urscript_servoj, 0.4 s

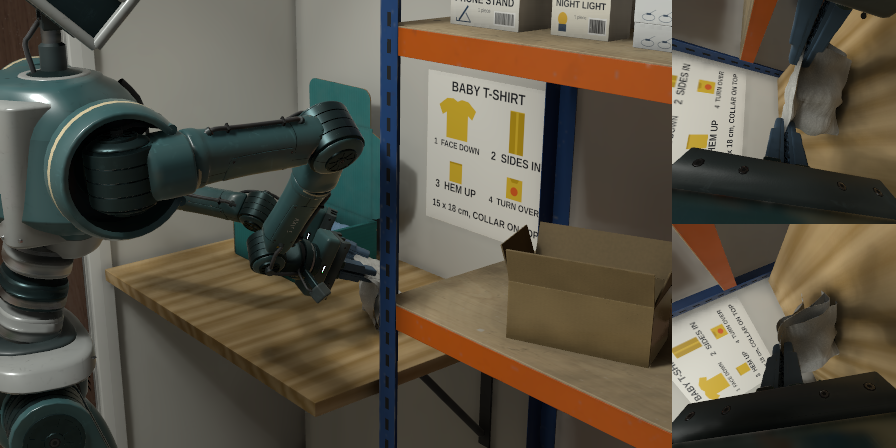R joints 94 -1 -140 99 -163 80 60, 537 -18 109, 93 0 -37, -36 18 -91, 3. L joints 42 37 -66 98 11 -27 -40, 575 65 109, 76 -52 -40, -36 17 -92, 3. Torso joints 437. Base. Camera -309 -1460 754, 45 83 -31, 88 -48 -1
servoj([1.6373, -0.0178, -2.4456, 1.7312, -2.8490, 1.3956, 1.0548]) # right
rq_move(249) # right
servoj([0.7247, 0.6544, -1.1551, 1.7032, 0.1941, -0.4646, -0.7044]) # left
rq_move(248) # left
set_torso([0.437])
set_base([0.000, 0.000, 0.0000])

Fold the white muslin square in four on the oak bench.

servoj([1.6035, -0.0360, -2.4243, 1.7653, -2.8367, 1.4352, 1.0695]) # right
rq_move(255) # right
servoj([0.6801, 0.7147, -1.1578, 1.7797, 0.1923, -0.4915, -0.6936]) # left
rq_move(247) # left
